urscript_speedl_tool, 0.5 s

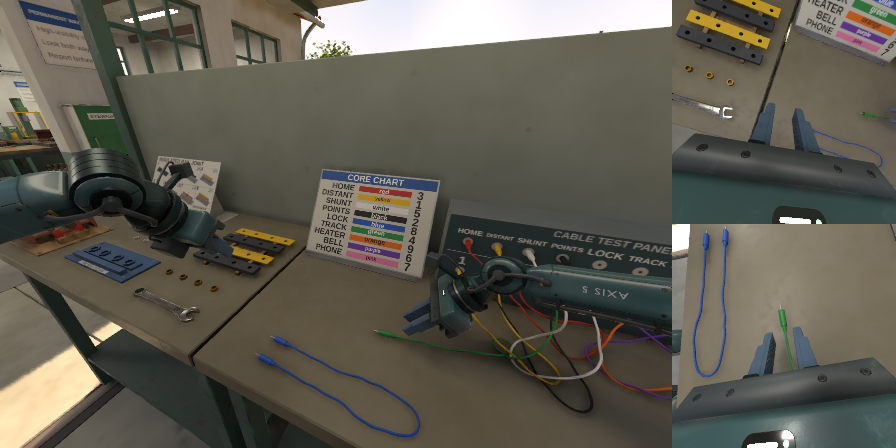R 159 408 363, -60 77 22, 32 -2 95, 26. L -225 240 387, 18 79 58, 95 0 -30, 26. Base. Camera 466, 0 43 90, 100 0 0

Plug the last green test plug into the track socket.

speedl(in_tool([0.005, 0.000, 0.017, 0.01, 0.00, 0.01]), a=5) # right
rq_move(195) # right
speedl(in_tool([0.000, 0.000, 0.000, 0.00, 0.00, 0.00]), a=5) # left
rq_move(196) # left
set_base([0.000, 0.000, 0.000])
